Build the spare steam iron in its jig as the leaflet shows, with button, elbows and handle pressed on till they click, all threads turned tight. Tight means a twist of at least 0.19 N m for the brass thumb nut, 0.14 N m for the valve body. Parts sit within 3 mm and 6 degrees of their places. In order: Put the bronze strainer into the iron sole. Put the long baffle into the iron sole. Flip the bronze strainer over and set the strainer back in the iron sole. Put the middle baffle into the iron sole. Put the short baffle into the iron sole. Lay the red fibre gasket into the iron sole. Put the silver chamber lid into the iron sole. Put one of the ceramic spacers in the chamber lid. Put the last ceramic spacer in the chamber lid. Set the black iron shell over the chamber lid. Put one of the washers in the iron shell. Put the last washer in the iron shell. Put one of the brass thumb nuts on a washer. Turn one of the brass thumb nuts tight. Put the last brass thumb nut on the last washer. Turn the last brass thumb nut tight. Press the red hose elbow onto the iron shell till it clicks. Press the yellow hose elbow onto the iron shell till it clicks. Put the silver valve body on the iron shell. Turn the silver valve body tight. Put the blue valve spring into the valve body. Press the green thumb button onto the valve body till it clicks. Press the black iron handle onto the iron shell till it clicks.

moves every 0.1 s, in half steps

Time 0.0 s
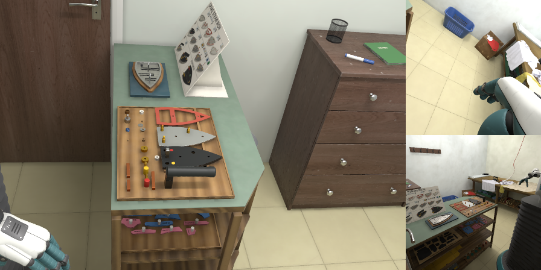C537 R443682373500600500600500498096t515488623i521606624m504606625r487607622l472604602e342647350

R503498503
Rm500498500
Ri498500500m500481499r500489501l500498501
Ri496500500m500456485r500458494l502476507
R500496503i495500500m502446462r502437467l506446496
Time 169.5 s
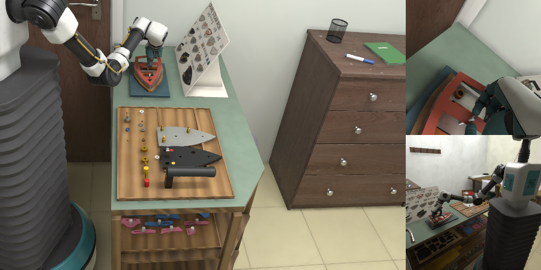C537 R472731664501600496484504599005t518531607i518559607m506544565r490542558l479541553e440692574

R497508497
R497510497t499504498r500500499l500500499
R499508498m500501499r500501498l500501499
R497508500
R497508500
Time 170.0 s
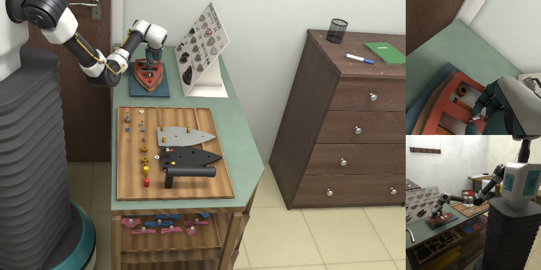C537 R472734664501600496485504599006t518532607i518559608m506545564r490543557l478542552e439692574

R496510498
R497510497
R499510498
R499506498
R497502500t499503498i501494497m500499501r500499501l500499501
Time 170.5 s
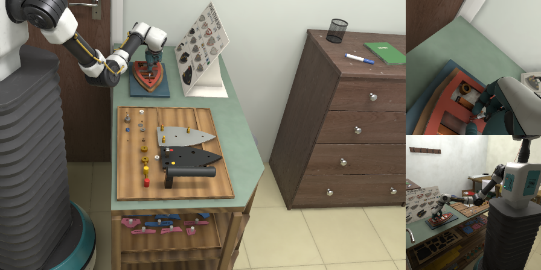C537 R472737664501600496485504599006t517532607i518560608m506545564r490543557l478541552e438693574

R499496498
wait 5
R497498500t500502499i501496498
Rt500501500i500499500
Rt500498500i500502500
Rt500496501i500504500
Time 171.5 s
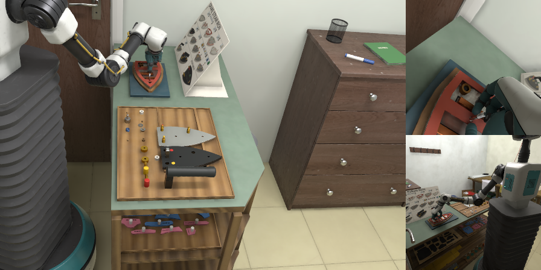C537 R472737664501600496485504599006t518531607i518560608m506544565r490542558l478541552e438693574

Rt500493500i499508500m500500501r500500501l500500501
R496496498t500495500i499509500m500499505r500498503l501498502
Rt500498499i499508500m500500506r500497504l501498503
Ri499505500m500500506r500498504l501498503
Rm500500504r500500502l500500502
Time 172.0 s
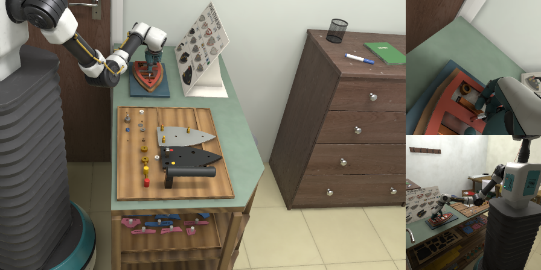C537 R472737664501600496485504599017t518525607i517571607m506544572r490539562l479538556e438693573

Ri499501500m500500503r500500502l500500502
Ri500500501r500500502
Ri500499501r500500502l501500502
Ri500498501r500500502
Ri500498500
R499496498r500501501l500501501
R499492498i500499500
Ri500499500
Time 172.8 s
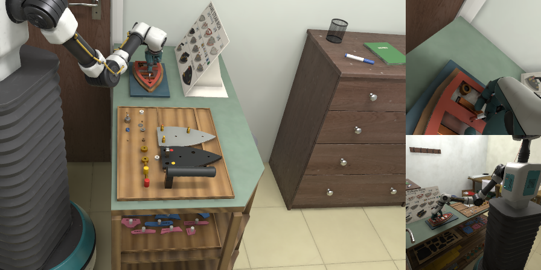C537 R472737664501600496485504599016t518526606i517569608m506544574r490540566l479539559e438693573

hold
hold
R497478500
R499458498503500500500
R499424498
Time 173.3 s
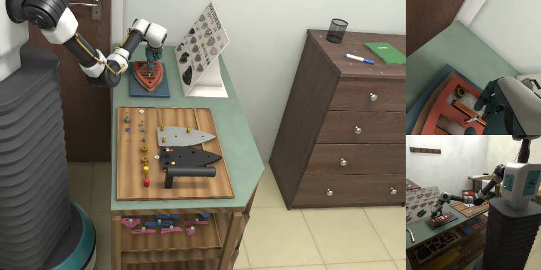C537 R472731664501600497485503599015t517526606i517568608m506544574r490541566l479539559e439693573

R500406494504500502500
R511400491506502500500
R526418481504506502500
R552448466501514502500
R575474452501520502500
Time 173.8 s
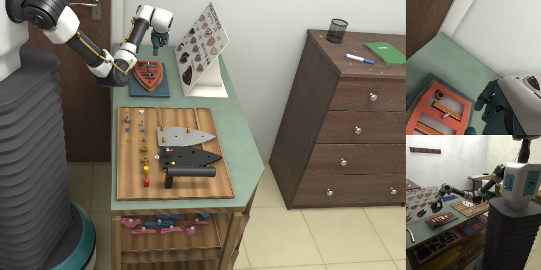C537 R480713659500600500492500600015t517526606i517568608m506544574r490541566l479539559e448689570

R590492442500522500500
R594496441500524500500
R594496441500524500500
R588498446500524500500
R570496456500518500500
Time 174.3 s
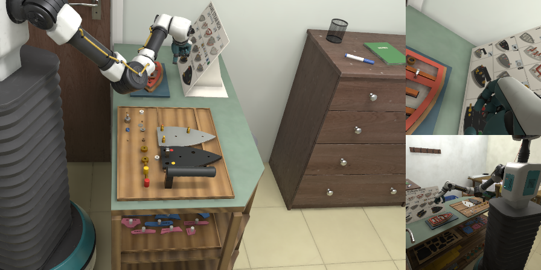C537 R503713645500600500512500599015t517526606i517568608m506544574r490541566l479539559e463683554

R546496471500512500500
R521496485500506500500
hold
hold
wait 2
B500500499
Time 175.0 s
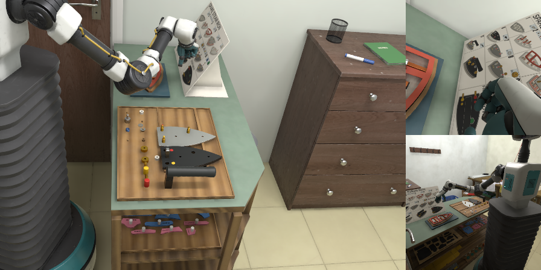C537 R507713643500600500515500599015t517526606i517568608m506544574r490541566l479539559e466680550

B500502493
B501505481
B502509467
B503512454
R496496498 B503514443
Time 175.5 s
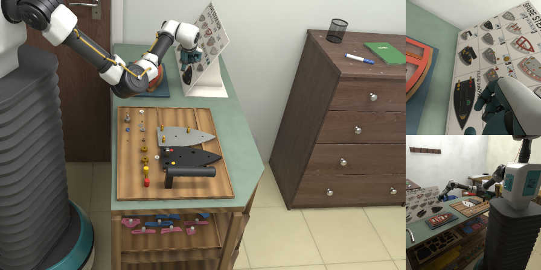C537 R512713631500600500524500597015t517526606i517568608m506544574r490541566l479539559e463680543

B504517432
B504518426
B505519423
B505519423
B505519424
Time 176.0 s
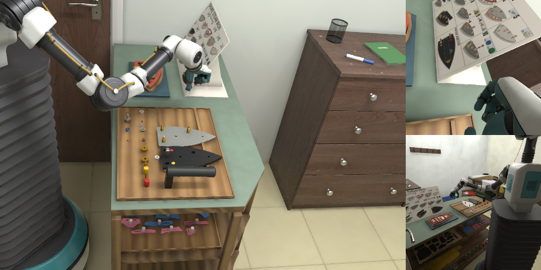C537 R520713594500600500548500588015t517526606i517568608m506544574r490541566l479539559e450680521

B504518428
B504517435
B503514445
B502511457
B501507470
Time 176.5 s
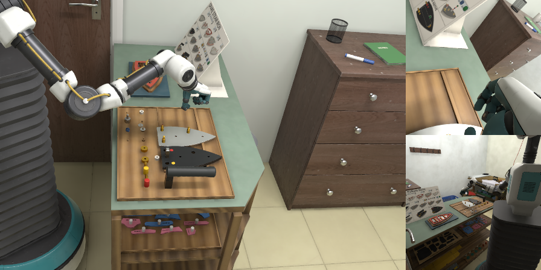C537 R519712562500600500566500575015t517526606i517568608m506544574r490541566l479539559e435680507

B501504484
hold
hold
hold
hold
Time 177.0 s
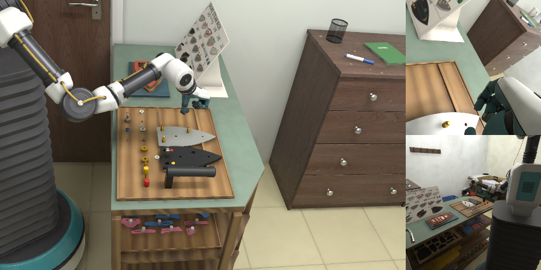C537 R519713558500600500568500573015t517526606i517568608m506544574r490541566l479539559e433680505

hold
hold
hold
R498500501t500501500i500499500
R499520508t500502499i501498499
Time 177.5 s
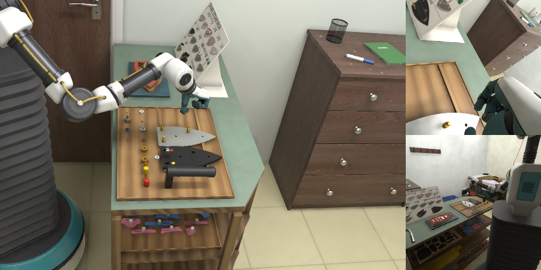C537 R519713558500600500568500573015t517526606i517568608m506544574r490541566l479539559e433680505

R499544514500498500500t500504499i501496499m500500498r500500497l500500498
R499576517t500501500i500499500m500500501r500499500l500499500
R499594511r500500501l500500501
R498590507
R498570501
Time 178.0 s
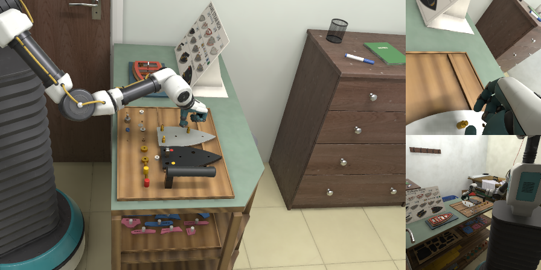C537 R519731561499600500568501574012t517528606i517566607m506544574r490540566l479539560e430686513

R497542500
R496524498
R497508500
R497504500
R498500501
